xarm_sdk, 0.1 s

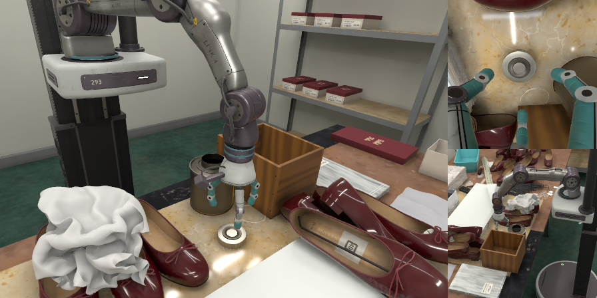R 485 126 80, -1 0 -100, -84 54 0, 82, tips 0 -48 123, 41 24 124, -42 24 123. Camera 830 -208 455, -68 58 -44, 63 77 5
arm.set_servo_cartesian([484.8, 125.9, 79.6, 179.7, -0.4, -122.7])
arm.set_gripper_position(587)
arm.move_thumb(0.0, -47.5, 123.3)
arm.move_index(41.4, 23.9, 123.5)
arm.move_middle(-41.8, 24.1, 123.3)

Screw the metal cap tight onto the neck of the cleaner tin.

arm.set_servo_cartesian([489.3, 120.3, 51.4, 179.8, -0.5, -122.7])
arm.set_gripper_position(584)
arm.move_thumb(0.0, -47.2, 122.9)
arm.move_index(41.3, 24.1, 123.6)
arm.move_middle(-41.5, 24.3, 123.4)
